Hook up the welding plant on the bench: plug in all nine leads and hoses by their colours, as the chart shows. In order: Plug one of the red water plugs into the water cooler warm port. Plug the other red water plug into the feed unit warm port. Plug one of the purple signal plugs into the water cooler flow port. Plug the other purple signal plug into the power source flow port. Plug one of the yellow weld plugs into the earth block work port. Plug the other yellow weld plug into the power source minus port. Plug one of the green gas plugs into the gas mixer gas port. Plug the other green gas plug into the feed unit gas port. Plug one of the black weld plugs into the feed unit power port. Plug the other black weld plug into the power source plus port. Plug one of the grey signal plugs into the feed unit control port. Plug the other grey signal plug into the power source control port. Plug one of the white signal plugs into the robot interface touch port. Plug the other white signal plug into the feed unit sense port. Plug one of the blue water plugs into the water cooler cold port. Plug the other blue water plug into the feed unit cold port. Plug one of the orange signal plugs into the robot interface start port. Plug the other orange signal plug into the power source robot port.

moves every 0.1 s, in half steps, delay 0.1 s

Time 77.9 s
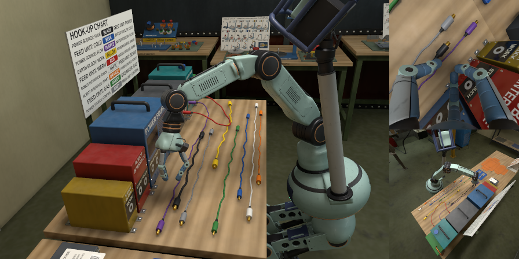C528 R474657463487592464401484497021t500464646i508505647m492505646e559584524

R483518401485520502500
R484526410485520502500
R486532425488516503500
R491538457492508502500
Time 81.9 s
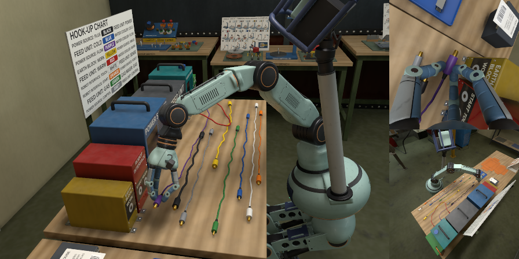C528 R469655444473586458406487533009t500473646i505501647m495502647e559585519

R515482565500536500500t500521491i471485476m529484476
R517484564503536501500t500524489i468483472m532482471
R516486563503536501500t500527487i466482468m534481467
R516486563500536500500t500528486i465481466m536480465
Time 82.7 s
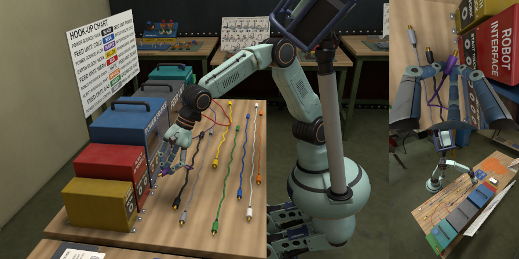C528 R474649471455586477435486574008t500474646i505501647m495502647e573573530

R515502561501538502500
R515504561501536502500
R515508561502536499500
R515512561502536499500t500525488i467483470m533482469
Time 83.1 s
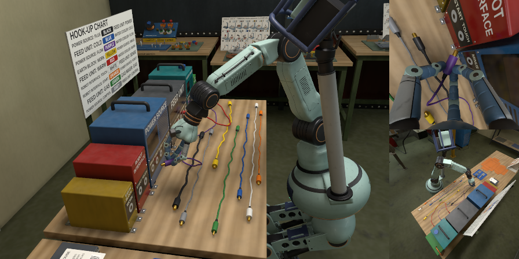C528 R478650487450586492461486591008t500474646i505501647m495502647e580570535

R514514559500536500500t500521491i471485476m529484476
R514516559502536499500t500520491i472486477m528485477
R515516561502536499500i473486478
R514516559500536500500t500523490i470484474m531483473
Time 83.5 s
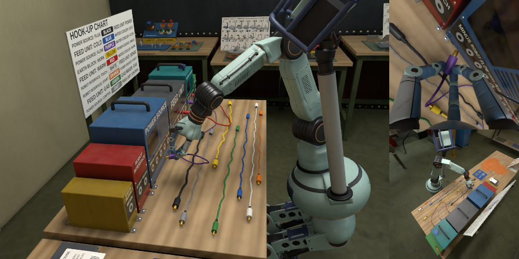C528 R481653499450587505484486598008t500474646i505501647m495502647e582569537

R513518557502536499500t500520492i473486478m528485477
R505526555502534499500
R494530545503528501500t500521491i471485476m529484475
R483532531503516501500t500520491i473486478m528485477
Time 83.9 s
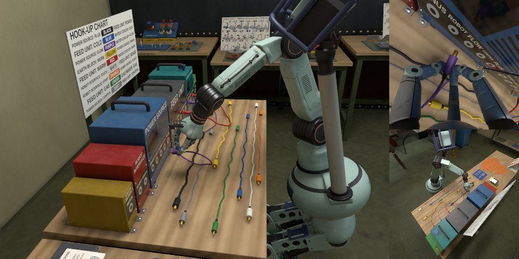C528 R483658514454587519513486598009t500473646i505501647m495502647e582569538

R476528514
R484518505500500500500
hold
hold
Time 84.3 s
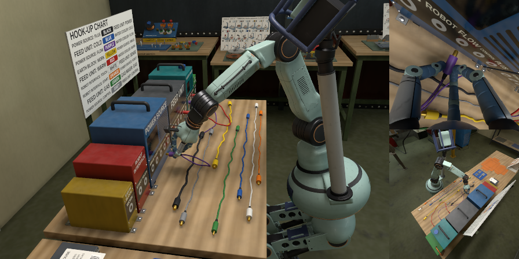C528 R479663517455586522517485597009t500473646i505501647m495502647e578571537

hold
hold
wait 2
R488498503501502502500
R477496504
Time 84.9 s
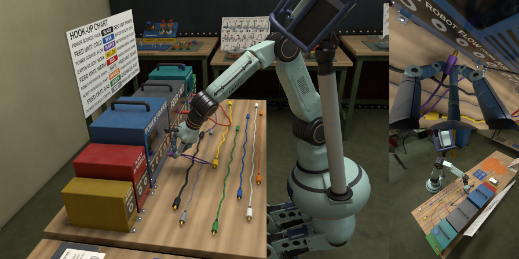C528 R479663517454586522518485597009t500473646i505501647m495502647e577571536

R477498504499502503500
R483498503
R488498503
R489500502
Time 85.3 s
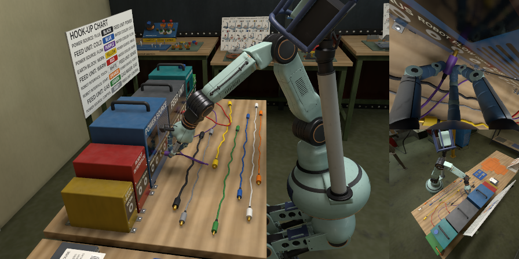C528 R475662517453586522519485597009t500473646i505501647m495502647e575572536

R494500501
Rt500521491i471485476m530484475
Rt500524489i469483472m532482471
Rt500527487i466482468m535481467
